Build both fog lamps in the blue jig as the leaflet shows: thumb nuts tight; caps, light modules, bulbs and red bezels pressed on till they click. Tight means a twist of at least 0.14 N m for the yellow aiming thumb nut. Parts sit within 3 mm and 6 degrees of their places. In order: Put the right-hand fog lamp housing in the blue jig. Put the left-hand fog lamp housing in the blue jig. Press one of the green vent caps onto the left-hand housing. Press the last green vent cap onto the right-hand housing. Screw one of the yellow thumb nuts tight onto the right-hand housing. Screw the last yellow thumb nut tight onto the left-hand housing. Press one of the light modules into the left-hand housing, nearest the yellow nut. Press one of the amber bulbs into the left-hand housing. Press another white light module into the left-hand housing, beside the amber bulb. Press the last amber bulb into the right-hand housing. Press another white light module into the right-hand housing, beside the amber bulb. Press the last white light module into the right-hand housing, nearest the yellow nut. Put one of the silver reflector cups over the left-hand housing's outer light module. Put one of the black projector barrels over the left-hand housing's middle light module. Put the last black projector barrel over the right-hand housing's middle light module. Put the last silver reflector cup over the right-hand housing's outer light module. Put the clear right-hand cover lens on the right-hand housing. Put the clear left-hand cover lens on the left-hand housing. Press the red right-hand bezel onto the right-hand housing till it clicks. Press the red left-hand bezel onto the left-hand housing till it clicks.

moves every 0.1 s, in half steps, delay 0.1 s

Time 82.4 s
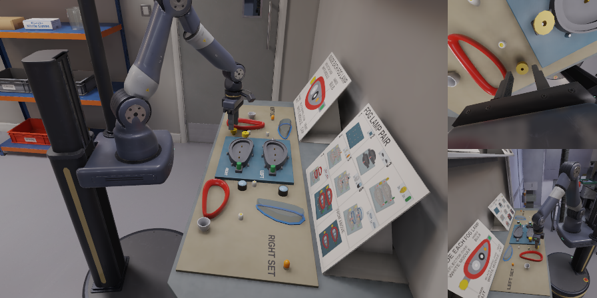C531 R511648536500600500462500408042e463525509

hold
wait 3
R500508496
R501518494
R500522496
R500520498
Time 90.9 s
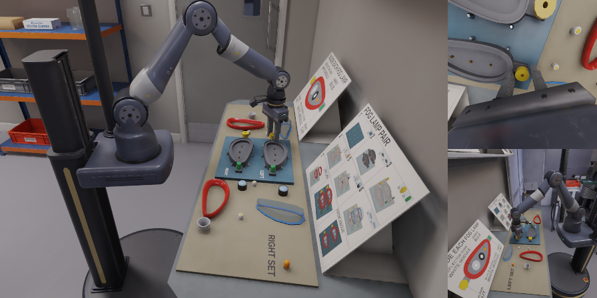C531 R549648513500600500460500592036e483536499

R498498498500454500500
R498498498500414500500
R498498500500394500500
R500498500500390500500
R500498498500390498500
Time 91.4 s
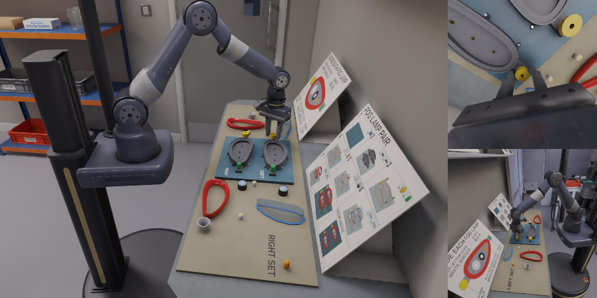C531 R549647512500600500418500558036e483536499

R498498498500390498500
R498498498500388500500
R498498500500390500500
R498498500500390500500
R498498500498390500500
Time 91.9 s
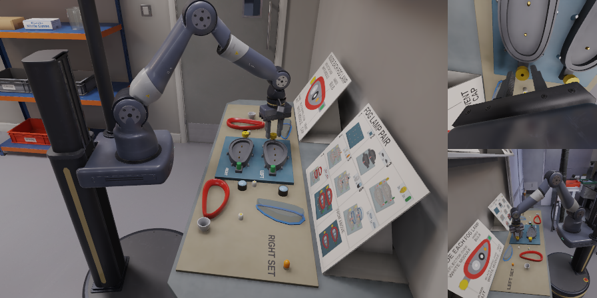C531 R549647512500600500409500459036e483536499

R498500498498390500500
R498500498500390500500
R498498498500390500500
R498498500500390500500
R498498500500390500500
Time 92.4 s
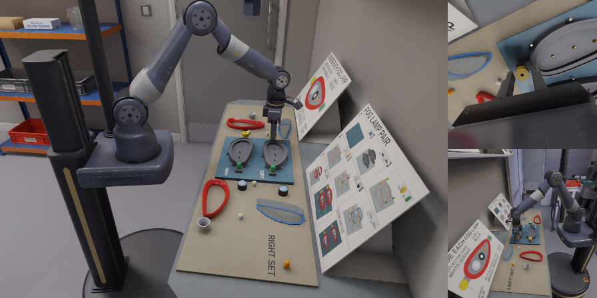C531 R549647512500600500490500401036e483536499

R498498500500390500500
R498498498500390500500
R498498498500390498500
R498498500498390498500
R498498500498390500500
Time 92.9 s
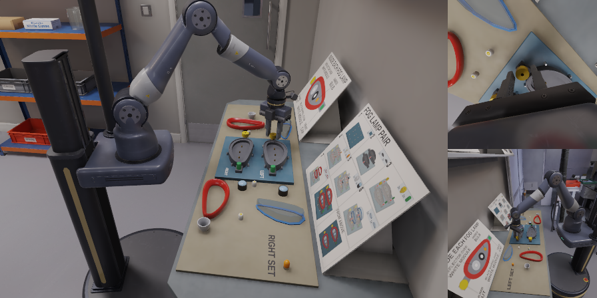C531 R549647512500600500581500441036e483536499

R500498500500390500500
R498500498500390500500
R498498498500390500500
R498498500500388500500
R498498498500390498500
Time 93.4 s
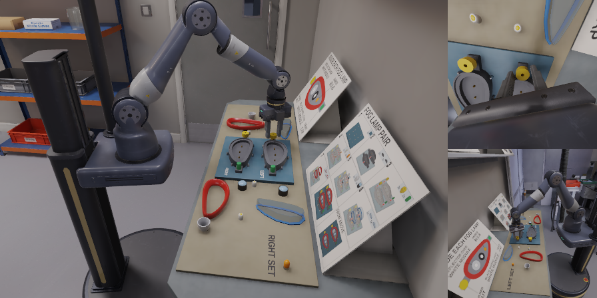C531 R549647513500600500592500540036e483536499

R498500498498390498500
R498498498498390500500
R498498500500398500500
R498498500500436500500
R498498500500478500500
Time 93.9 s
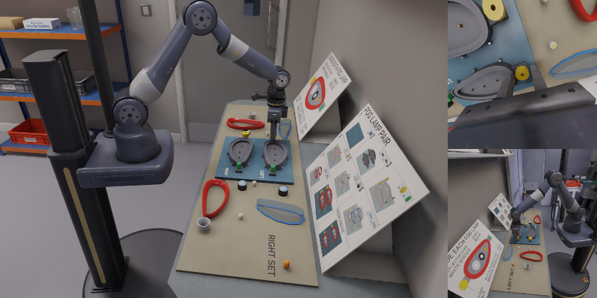C531 R549647513500600500514500599036e483536499

hold
R498500498500500500481
hold
hold
hold
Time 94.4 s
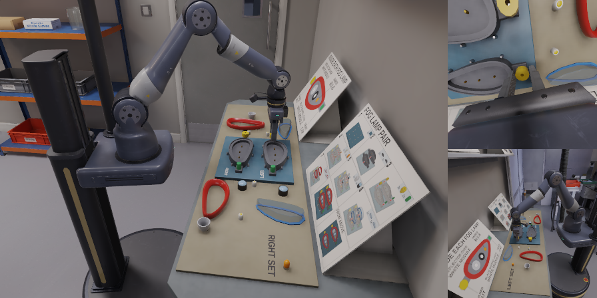C531 R549647512500600500504500600028e483536499

hold
hold
R498498500500546500500
R498498500502592500500
R498498500502610500500
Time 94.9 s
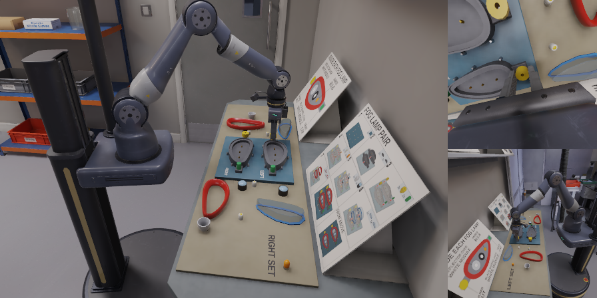C531 R549647513500600500527500596027e483536499

R498498498500610500500
R498498498500610500500
R498498498500610500500
R498498498500610500500
R498498500502610498500
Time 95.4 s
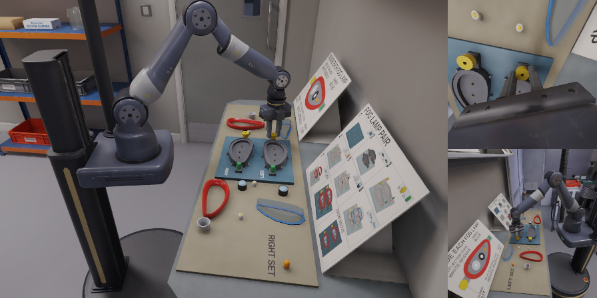C531 R549647513500600500597500525027e483536499

R498498500502610498500
R498498500502610500500
R498500498502610500500
R498498498500610500500
R498498498500610500500
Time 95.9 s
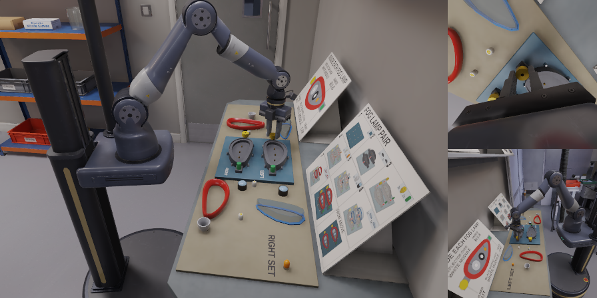C531 R549647512500600500570500429027e483536499

R498498500500610500500
R498498500502612500500
R498498500502610500500
R498498498500610500500
R498498498500612500500
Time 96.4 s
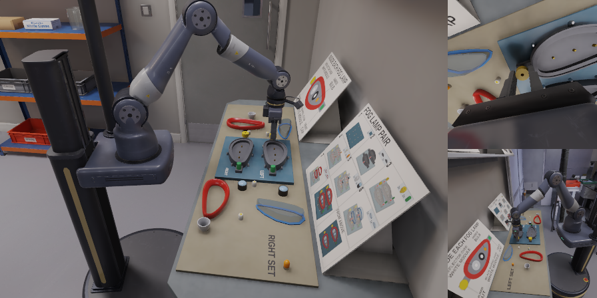C531 R549647513500600500475500403027e483536499

R498498500500612500500
R498498500500610498500
R498498500502610498500
R498498498502612500500
R500500498502612500500
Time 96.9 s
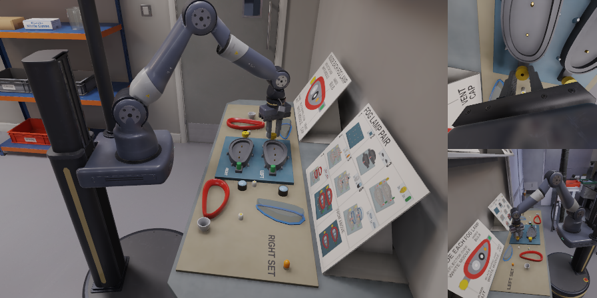C531 R549647513500600500404500473027e483536499

R500500498500610500500
R498498500500610500500
R498498500500610498500
R498498500500610498500
R498498498502602500500
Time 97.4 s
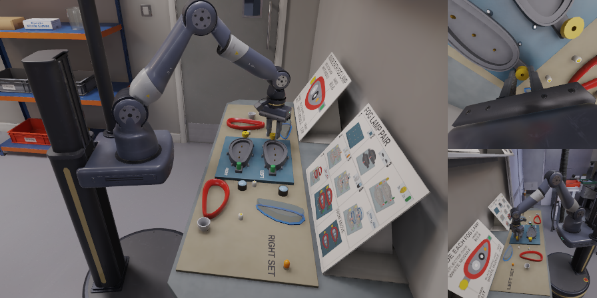C531 R549647513500600500428500570027e483536499

R498500498500564500500
R498500498500524500510
R498498500500504500509
hold
hold
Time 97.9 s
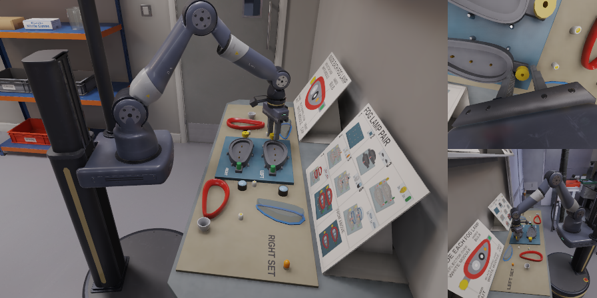C531 R549647512500600500460500592036e484536499

R498498500500492500500
R498498500500454500500
R498500498500412500500
R498500498500394500500
R498498498500392500500
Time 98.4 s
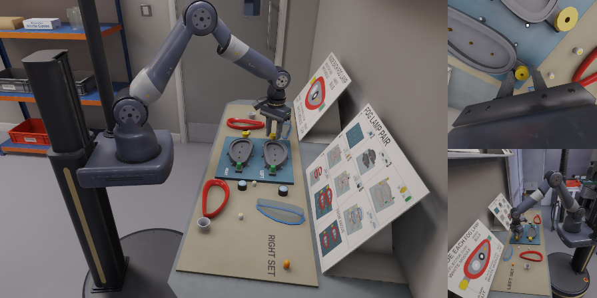C531 R549647513500600500425500566036e484536499

R498498500500390498500
R498498500500390498500
R498498498500390500500
R498498498500390500500
R498498498500392500500
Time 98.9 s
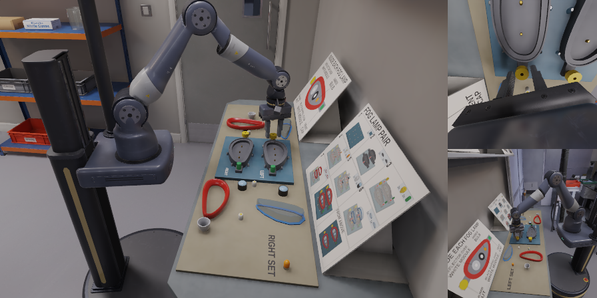C531 R549647512500600500405500468036e483536499

R498498500498390500500
R500498500498388500500
R498498500500388500500
R498498498500390500500
R498498498500390500500
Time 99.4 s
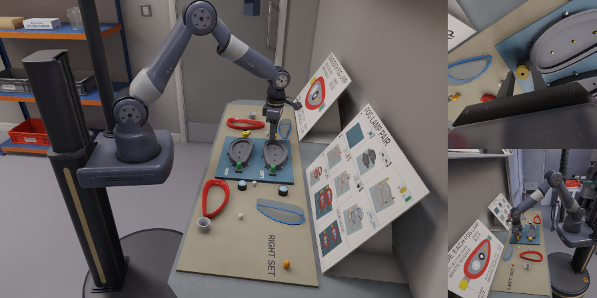C531 R549647513500600500479500402036e483536499

R498498498500388500500
R498500498500390500500
R498500500498392500500
R498498500498390500500
R498498500500388500500
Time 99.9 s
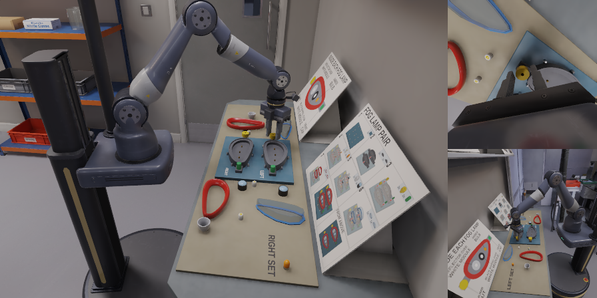C531 R549647513500600500574500432036e483536499

R498498498500390500500
R498498498500392500500
R498498500500390498500
R498498500500390498500
R498498498500390500500
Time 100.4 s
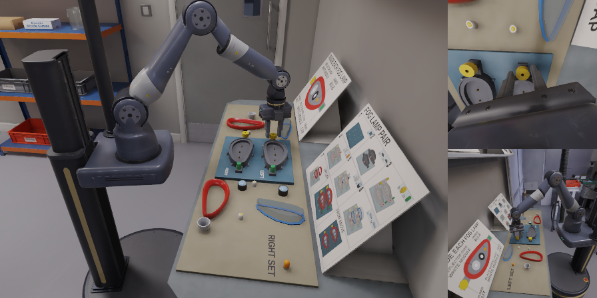C531 R549647513500600500595500530036e483536499

R500498498498390500500
R498498498498388500500
R498498500500390500500
R498498500500400500500
R498500498500436500500
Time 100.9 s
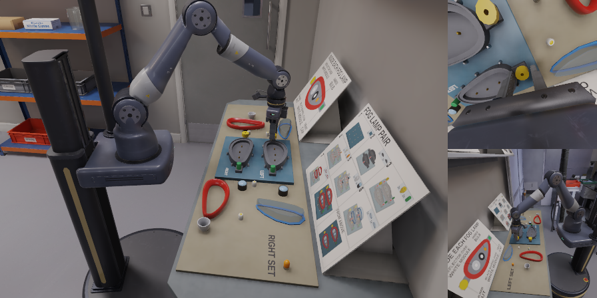C531 R549647513500600500523500597036e483536499

R498500500500476500500
hold
R498498500500500498481
hold
R498498498
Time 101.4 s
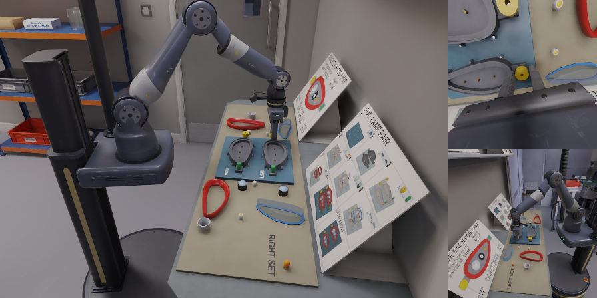C531 R549647513500600500504500600027e483536499

hold
hold
hold
R498498498500546500500
R498498498502594500500
R498498498502608500500
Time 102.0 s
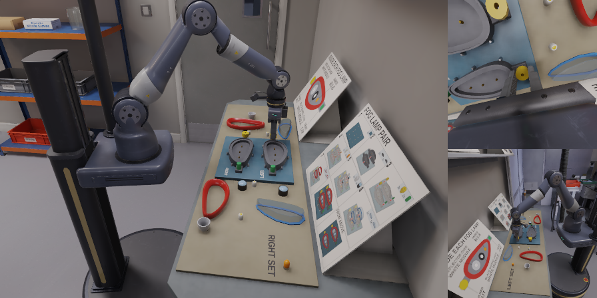C531 R549647513500600500527500596026e483536499

R498498498502610500500
R498498500500612500500
R498498500500610500500
R498498500502610500500
R498498498502610500500
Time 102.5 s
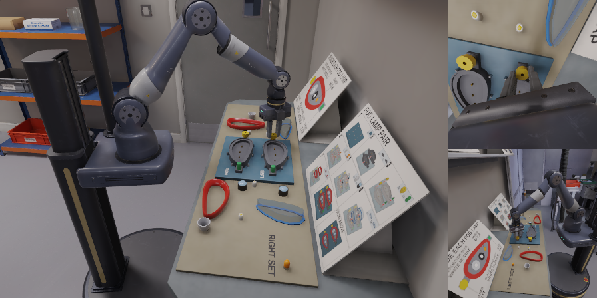C531 R549647513500600500597500525026e483536499

R498498498500610500500
R498498498500610500500
R498498500502612500500
R498498500502612500500
R498498500500610500500
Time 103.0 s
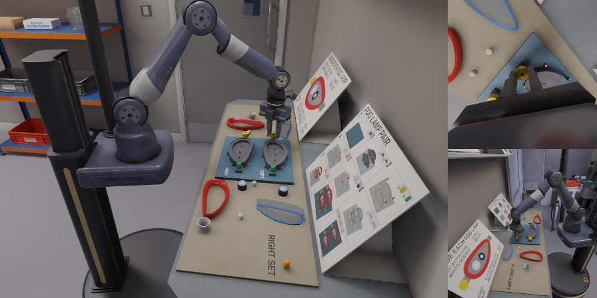C531 R549647512500600500570500429025e483536499

R498498500500610500500
R498498500502610500500
R498498498502610500500
R498498498502610500500
R498498500502612500500
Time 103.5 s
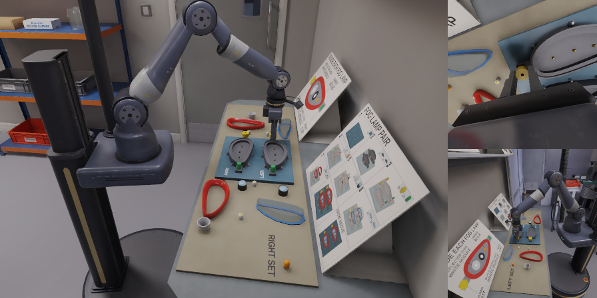C531 R549647512500600500475500403025e483536499

R498500500502610500500
R498500500502610500500
R498498500502610500500
R498498500500610498500
R498498500500610498500
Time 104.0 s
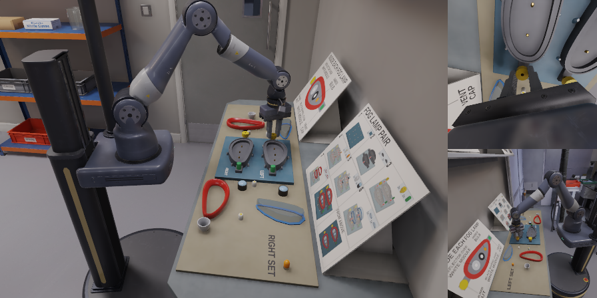C531 R549647512500600500404500473025e484536499

R498498500502610500500
R500500498502612500500
R500500498500610500500
R498498498500610498500
R498498498500602498500
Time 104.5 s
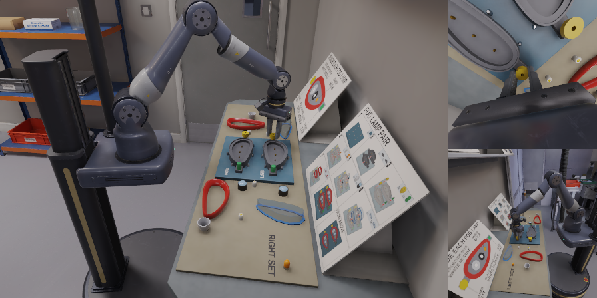C531 R549647513500600500428500570025e484536499

R498500498500564500500
R498500500500524500511
hold
hold
hold
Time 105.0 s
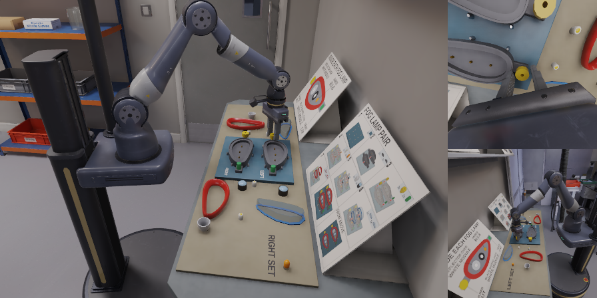C531 R549648513500600500460500592036e483536499

R498498498500492500500
R498498498500458500500
R500498498500420500500
R500498500500404500500
R498498500500400500500
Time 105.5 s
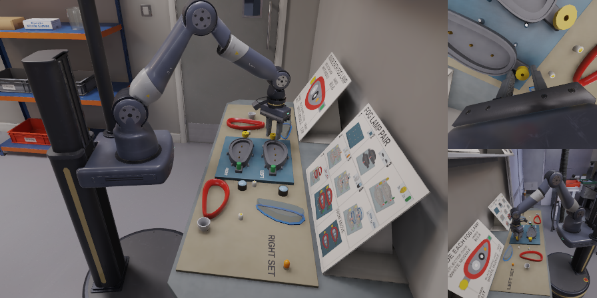C531 R549647512500600500427500569036e484536499

R496498500500398500500
R498498498500398500500
R498498498500400500500
R498498498500400500500
R498498500500400500500
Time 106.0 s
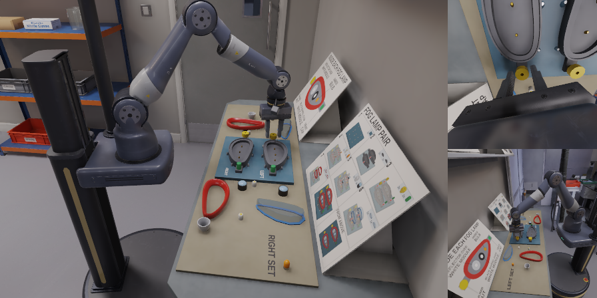C531 R549647512500600500402500481036e483536499

R498498500500398500500
R498498500500398500500
R498498498500400500500
R498498498500402498500
R498500498500400498500
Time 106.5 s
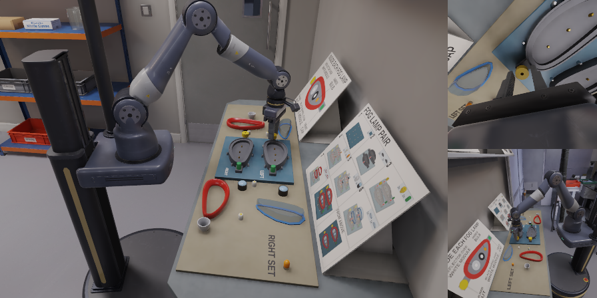C531 R549647513500600500459500409036e483536499

R498500500500398500500
R498498500498400500500
R498498498498398500500
R498498498500398500500
R500498498500398500500
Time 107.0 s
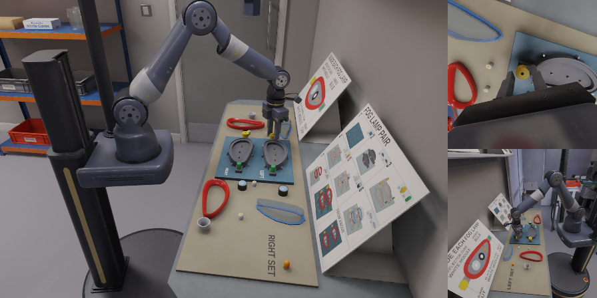C531 R549647512500600500550500414036e483536499

R498498500500406500500
R498498500500442500500
hold
hold
R498500498500500500485
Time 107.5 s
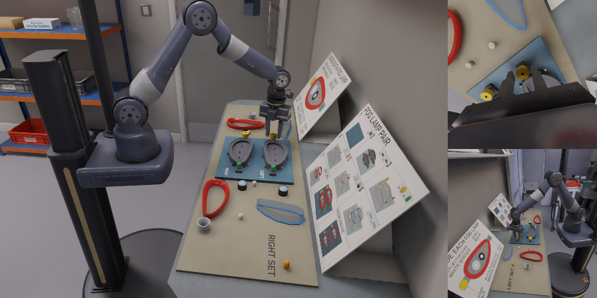C531 R549647513500600500588500453036e483536499

hold
hold
R498498500
R498498500500508500500
R498498500500544500500
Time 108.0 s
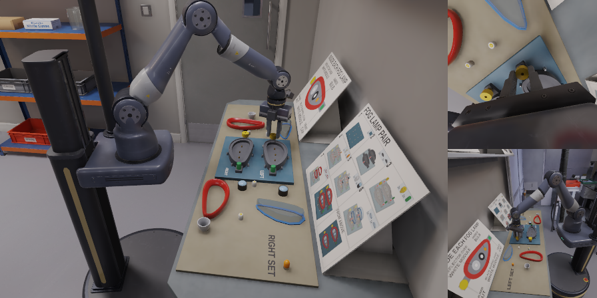C531 R549647512500600500588500452026e484536499

R498498500500580500500
R498498500500598500500
R498498500500602500500
R498498500500604498500
R498498498500600498500
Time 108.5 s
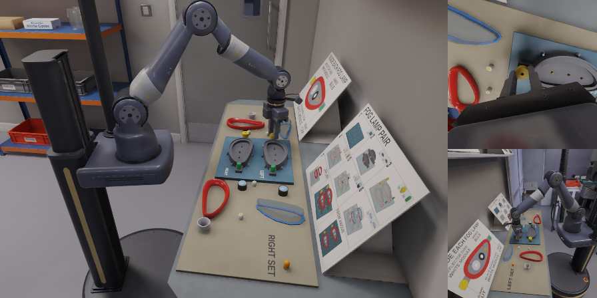C531 R549647513500600500528500404026e484536499

R498498498502602500500
R498498498502602500500
R498498498500602500500
R498498500500602500500
R498498500502602500500
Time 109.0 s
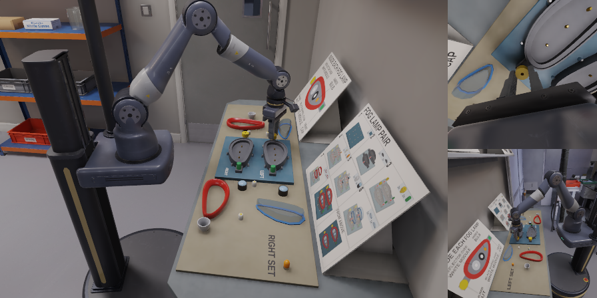C531 R549647513500600500437500422026e483536499

R498498498502602500500
R498498498500602500500
R498498498500602500500
R496498500500602500500
R496498500500604500500
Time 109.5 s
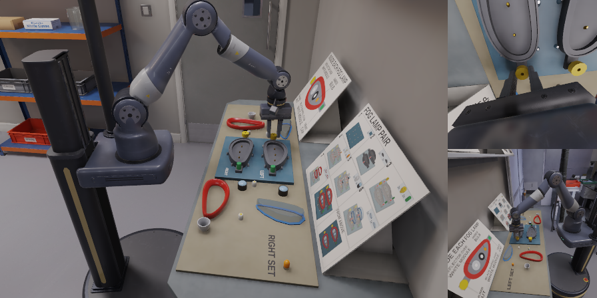C531 R549647512500600500400500506027e484536499

R496500500500604500500
R498500498500596500500
R498498498500560500500
R498498498500524498500
hold
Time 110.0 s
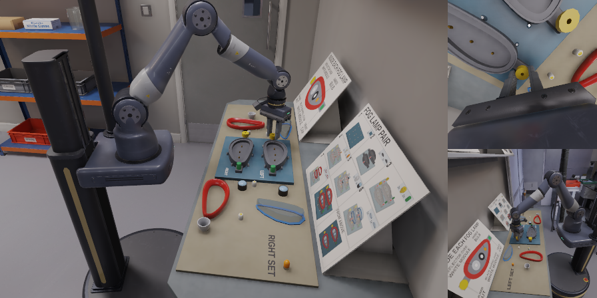C531 R549647512500600500430500572027e484536499

hold
R498498500500530500500
R498498500502554500500
R498498500502542500500
hold
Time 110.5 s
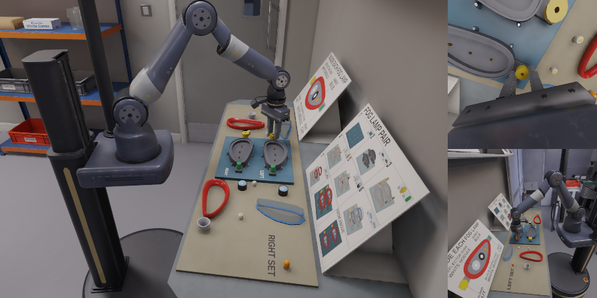C531 R549647512500600500450500586028e483536499

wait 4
R496498500
hold
hold
R498498500
hold
R498498500500500500511
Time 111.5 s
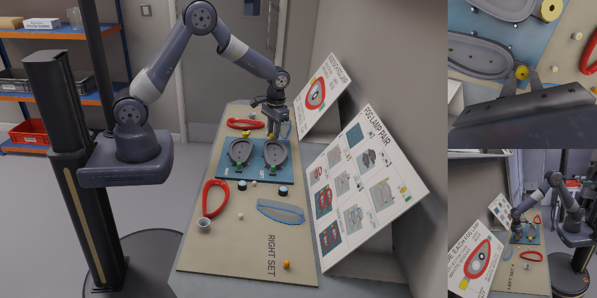C531 R549647513500600500452500588027e483536499

hold
hold
hold
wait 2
R498476498
R498456502500498500500
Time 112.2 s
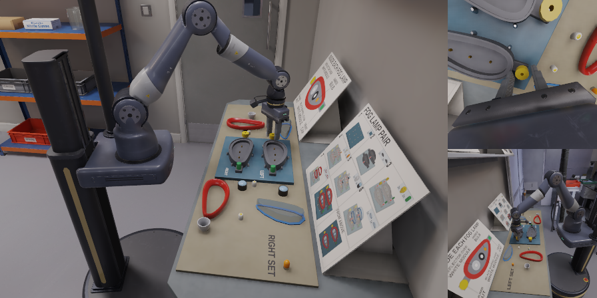C531 R549647513500600500452500588038e483536499

R496458520500478500500
R492474537500452500500
R492488547500426500500
R492496547500410500490
R492502547500400500500
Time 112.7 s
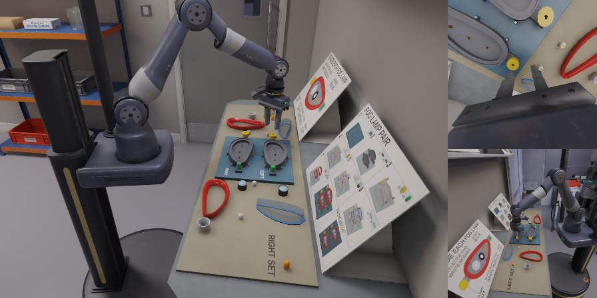C531 R548639520500600500426500567038e480533502

R493506545500402500500
R491522541500412500500
R492534535500428500500
R496536520500458500500
R499530506
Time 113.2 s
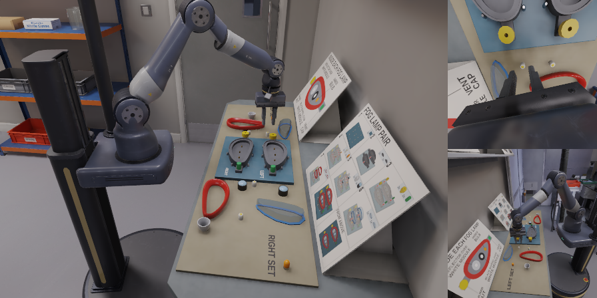C531 R546644532500600500401500489028e481536508

R498516500
hold
hold
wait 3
R498500496
hold
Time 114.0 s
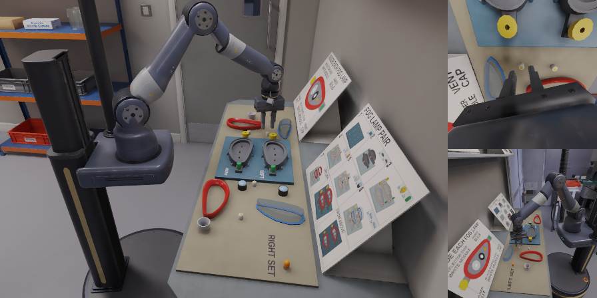C531 R546648533500600500401500484028e483538509

hold
hold
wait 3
R500514498
R500528498
R500534498
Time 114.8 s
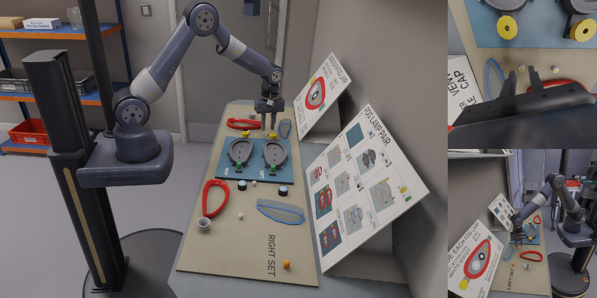C531 R546651532500600500401500484028e484539509

R498530498
R498518498
R498506498
hold
R498498498500500498479
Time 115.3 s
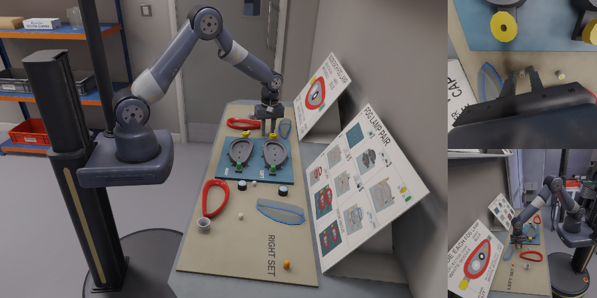C531 R546656532500600500401500484028e486542510

hold
hold
hold
hold
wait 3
R498486498
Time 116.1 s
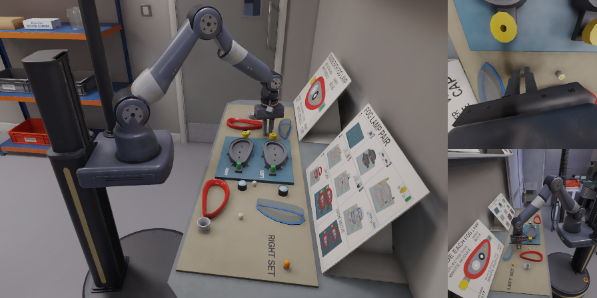C531 R546656532501600500401500484013e486542510

R498470498
R497448488500498500500
R499434474500492500500
R500442452500470500500
R501458438500444502500
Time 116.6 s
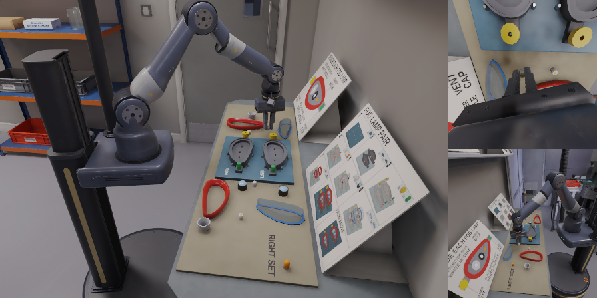C531 R546646530501600500402501481013e482537507

R502476432500428502500
R502488432500422500500
R500496432498420500500
R502498432498418500500
R502500432500418500500
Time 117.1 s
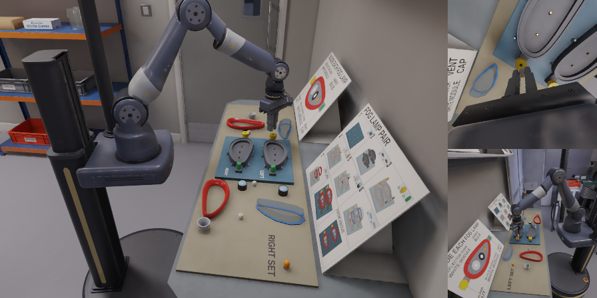C531 R547640512500600500433500425013e479533498

R500502434500424500500
R501514442498446498500
R501526456498470498500
R499530476500486500500
R497526490
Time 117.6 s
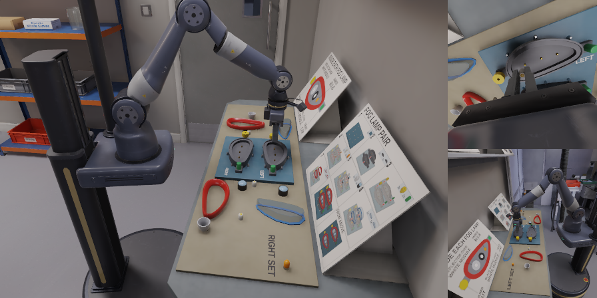C531 R548643496500600500485500401013e481533491

R498516498
hold
hold
hold
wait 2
R500498502
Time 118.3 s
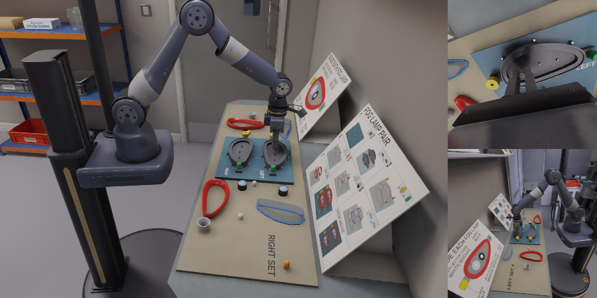C531 R548647495500600500486500401013e483535491

hold
hold
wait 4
R498502500
R498504500
R498506500
